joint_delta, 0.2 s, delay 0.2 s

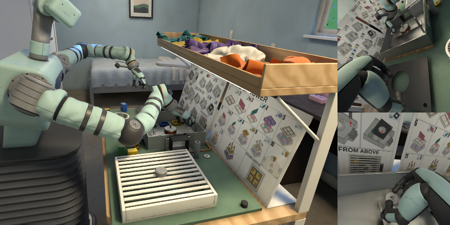R joints 74 23 -47 81 53 -112 144, 665 -38 58, 29 29 -91, 71 -70 1, 10, tips 15 23 91, 15 53 92, 6 37 55. L joints 57 93 -38 114 122 -63 2, 499 285 145, 1 0 -100, -64 77 0, 19, tips 14 -17 90, 14 -61 92, 5 -36 62. Torso joints 158. Base. Camera 296 -978 521, 27 89 -37, 96 -27 4

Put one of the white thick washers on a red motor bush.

R499502501502500501499496t500501499i501496498m500500500 L500500500500500500500501t500500500i500500500m500500500 B500500500
